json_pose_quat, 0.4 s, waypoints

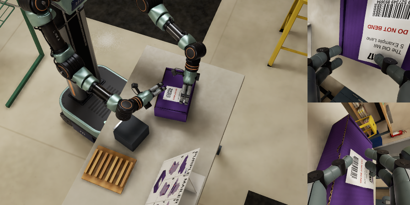R 544 -65 113, 10 92 -37, 44 29 85, 20, tips 0 -19 145, 12 18 146, -12 18 147. L 658 -32 105, 12 -46 -88, -41 79 -46, 53, tips 0 35 144, 12 -36 146, -12 -36 147. Base. Camera 1200 -893 1767, -33 39 -86, 80 60 -3
{"right": {"position": [0.544, -0.065, 0.113], "rotation": [0.089, -0.215, -0.799, -0.554], "gripper": 0.020, "thumb": [0.000, -0.019, 0.145], "index": [0.012, 0.018, 0.146], "middle": [-0.012, 0.018, 0.147]}, "left": {"position": [0.658, -0.032, 0.105], "rotation": [0.007, -0.218, 0.945, -0.244], "gripper": 0.053, "thumb": [0.000, 0.035, 0.144], "index": [0.012, -0.036, 0.146], "middle": [-0.012, -0.036, 0.147]}, "base": [0.000, 0.000, 0.000]}

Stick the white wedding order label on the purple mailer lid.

{"right": {"position": [0.550, -0.057, 0.133], "rotation": [0.034, -0.125, -0.862, -0.491], "thumb": [0.000, -0.018, 0.145], "index": [0.012, 0.019, 0.146], "middle": [-0.012, 0.018, 0.146]}, "left": {"position": [0.652, -0.033, 0.114], "rotation": [-0.001, -0.222, 0.931, -0.291], "gripper": 0.074, "thumb": [0.000, 0.055, 0.146]}}
